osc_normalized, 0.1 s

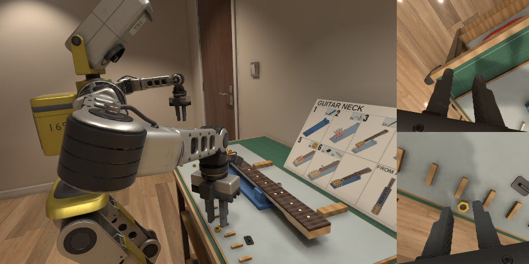R 261 -357 42, -1 -1 -100, 50 -86 1, 25. L 438 346 164, 0 1 -100, 60 -80 0, 25. Base. Camera 39 -797 402, 38 89 -26, 91 -41 -8

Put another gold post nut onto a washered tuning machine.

[-0.003, -0.001, -0.031, 0.000, 0.000, 0.000, 0.54, 0.000, 0.000, 0.000, 0.000, 0.000, 0.000, 0.55, 0.000, 0.000, 0.000]
